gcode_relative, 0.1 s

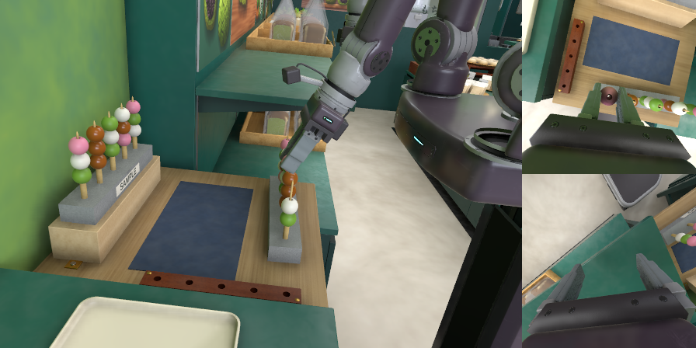R 218 -404 259, 0 0 -100, 43 90 0, 94. L 368 71 174, 45 3 -89, 6 -100 0, 30. Base. Camera 393 740 450, 3 -91 -42, -99 -8 9

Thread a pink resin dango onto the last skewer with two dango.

T2 G91 G1 X-1.0 Y-0.4 Z-4.5 A0.0 B0.0 C0.0 S0.0
